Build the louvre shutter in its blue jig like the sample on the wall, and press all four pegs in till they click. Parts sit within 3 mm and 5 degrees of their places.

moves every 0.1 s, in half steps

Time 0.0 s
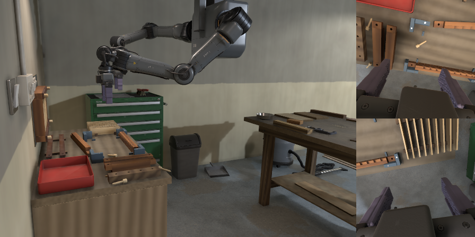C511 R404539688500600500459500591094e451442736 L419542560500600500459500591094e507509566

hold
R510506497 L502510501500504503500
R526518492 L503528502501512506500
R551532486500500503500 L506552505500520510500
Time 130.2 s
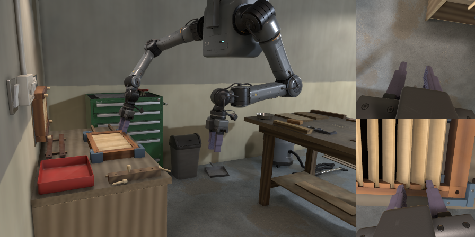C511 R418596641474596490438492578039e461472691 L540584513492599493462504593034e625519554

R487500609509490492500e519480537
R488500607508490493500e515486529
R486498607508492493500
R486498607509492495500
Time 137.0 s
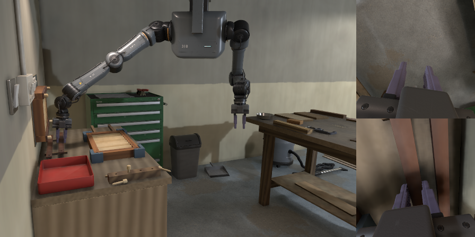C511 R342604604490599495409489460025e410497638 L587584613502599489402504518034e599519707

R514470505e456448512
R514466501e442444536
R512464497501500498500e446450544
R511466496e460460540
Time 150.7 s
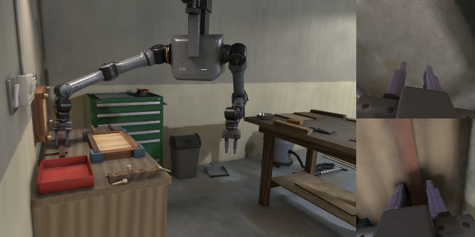C511 R342609604491599496409490459040e398510652 L575617604500599489406504534034e603553695

hold
hold
hold
hold
R500496500
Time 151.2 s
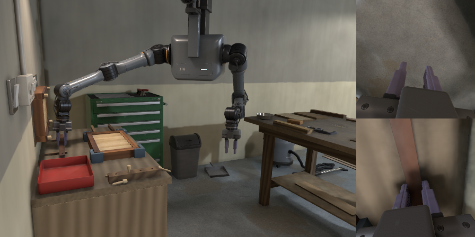C511 R342609604491599496409490459025e398510652 L575617604500599489406504534034e603553695

R500476500
R502454501
R518436503
R541430506
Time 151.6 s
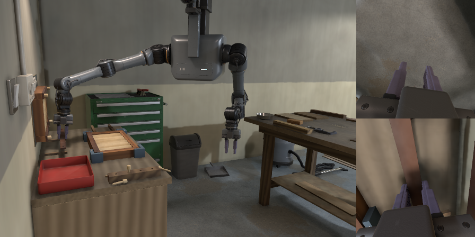C511 R345598604490599496409489459025e392506661 L575617604500599489406504534034e603553695

R571452512
R597482514
R609498516e487490556
R610500514
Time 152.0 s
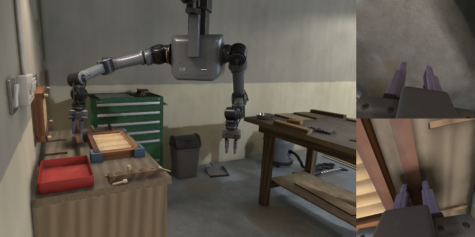C511 R363593607490599496409489459025e388503676 L575617604500599489406504534034e603553695

R610500514
R610502514
R609502516
R609502516
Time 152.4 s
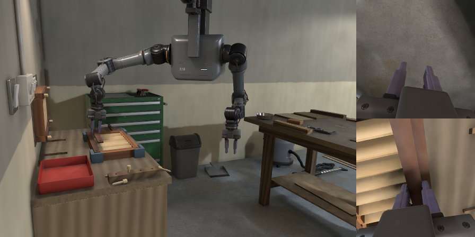C511 R390593611490599496409489459025e387503682 L575617604500599489406504534034e603553695

R607502514
R609502516e503506487
R610500514e502496471
R606502513e503494460
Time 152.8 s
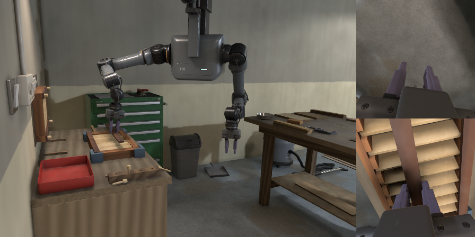C511 R415593614490599496409490459025e388504679 L575617604500599489406504534034e603553695

R594510512e505494454
R583518511e506492449
R560520508e507496458
R534518506e507502475
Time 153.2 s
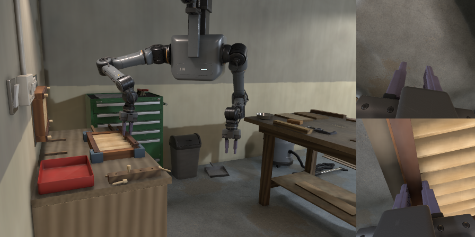C511 R430597616491599496409490459025e389503668 L575617604500599489406504534034e603553695

R515512504
hold
hold
hold
R498508499
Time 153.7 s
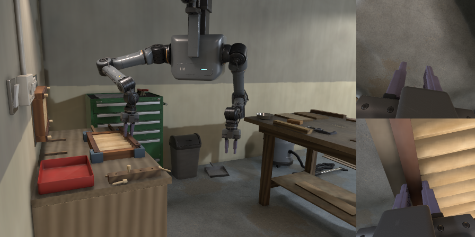C511 R431598616491600496409490459025e390503667 L575617604500599489406504534034e603553695

R498516499
R500518500
R500514500
R500508500
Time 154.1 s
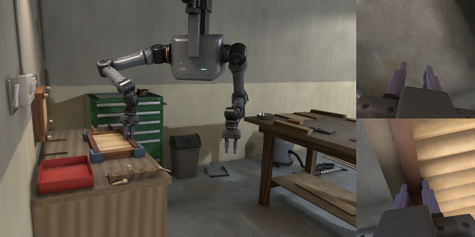C511 R431602616491600496409490459025e390505667 L575617604500599489406504534034e603553695

hold
hold
R500500500
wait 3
R500500500500500500510
R500500500500500500509
hold
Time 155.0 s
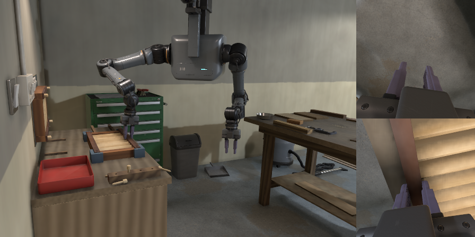C511 R431602616491600496409490459025e390505667 L575617604500599489406504534034e603553695

hold
hold
hold
hold
R500484500
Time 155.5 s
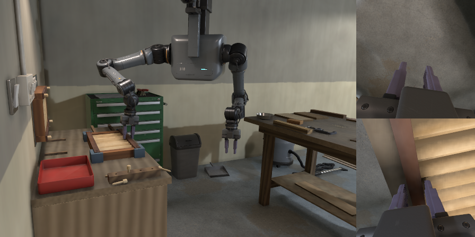C511 R431601617491600496409490459034e390505667 L575617604500599489406504534034e603553695

R503466500
R519466489501490496500
R540476478499476492500e505482471
R553488470500468490500e508486460
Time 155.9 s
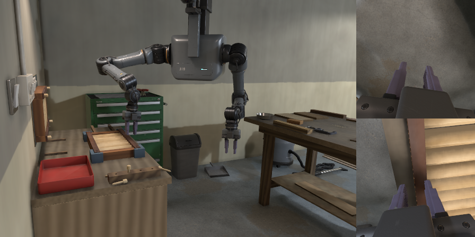C511 R437595613495600495415494448034e390502664 L575617604500599489406504534034e603553695

R556496470500466490490e512498461
R558502471499466489500
R556502473499466489500
R556502473499466489500
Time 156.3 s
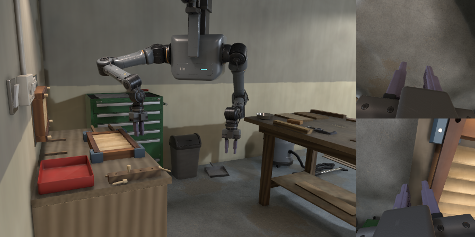C511 R448595608504600495429499430024e393502656 L575617604500599489406504534034e603552695

R558500471500466490500
R558500471500466490500
R556500470499466489500
R556502473499466489500
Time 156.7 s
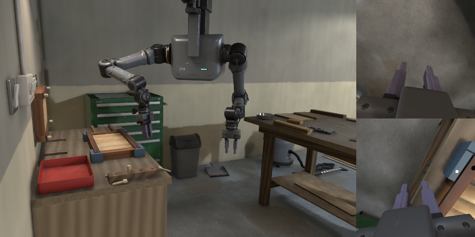C511 R463595600514599497453504412024e398505647 L575617604500599489406504534034e603552695

R556500473499466489500
R556500473499466489500
R555500471499466489500e530500458
R555500474500466490500
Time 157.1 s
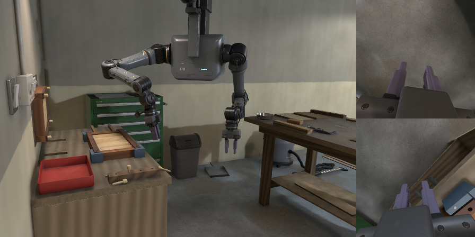C511 R475595594523597501478506403024e405506639 L575617604500599489406504534034e603553695

R555500474499468492500
R555500474499468489500
R555500474499466489500
R553500473499466489500
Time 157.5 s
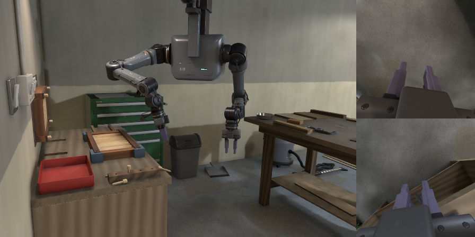C511 R488595588529595507505506400024e413507629 L575617604500599489406504534034e603553695

R556500473499466489500
R555500474500466490500
R555500474499466492500
R555500474497466490500
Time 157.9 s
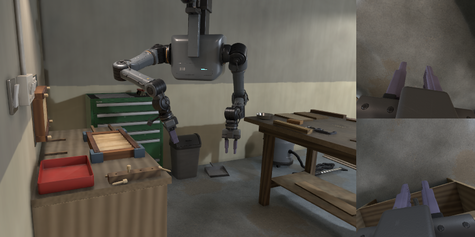C511 R500595582534593515532504405024e425508620 L575617604500599489406504534034e603553695

R552500475499468489500
R548500477500470490500
R543500480499474492500
R532500484499480494500
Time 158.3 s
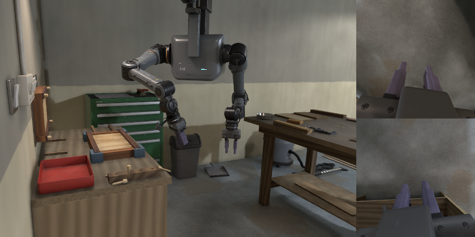C511 R511595577536590523552501415024e438507613 L575617604500599489406504534034e603553695

R520500490500488497500
R509500495500494497500
hold
R500500500
hold
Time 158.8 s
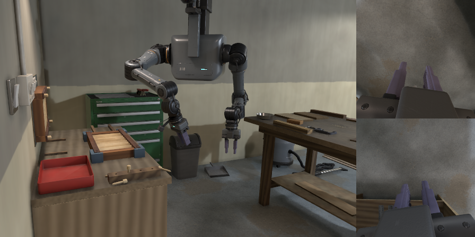C511 R513595576536590524556500417024e442506611 L575617604500599489406504534034e603553695

hold
B502503496
B505510488
B509519478
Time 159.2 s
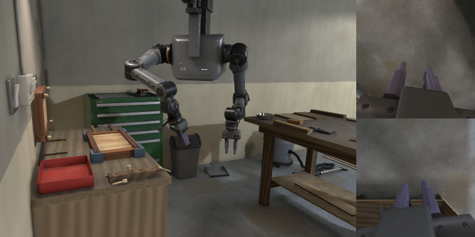C511 R512596575537590523553500415024e442506611 L575617601499599489407504537034e605553692

B513527468
B517534459
B521540452
B525545445
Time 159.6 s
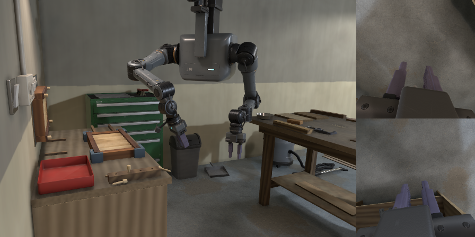C511 R511596567539590519544500410024e446506611 L577617586498599489412504547034e617553671

B528550438
B530554433
B531556430
B532558429
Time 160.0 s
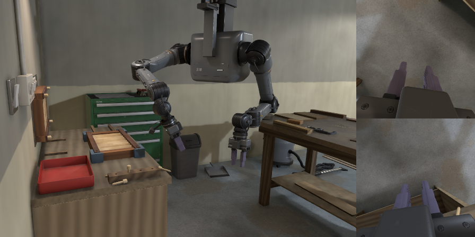C511 R506596551543590509521500402024e452506609 L574617554496599490425504566034e632553633

B533559428
B533558428
B531556430
B529553434
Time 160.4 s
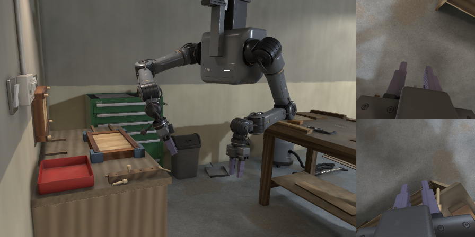C511 R497595537544590500499500400024e457506606 L565617524494599491441504581034e638553589

B527550438
B525545444
B521540452
B517533460
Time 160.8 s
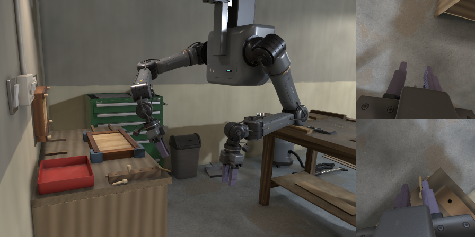C511 R489595527543590492483500401024e461506602 L553617504492599492455504589034e636553554

B514526468
B510519477
B505510487
hold
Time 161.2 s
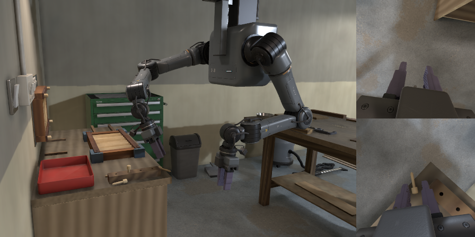C511 R485595524543590490477500403024e463506600 L548617497492599492461504592034e633553540

hold
hold
hold
hold
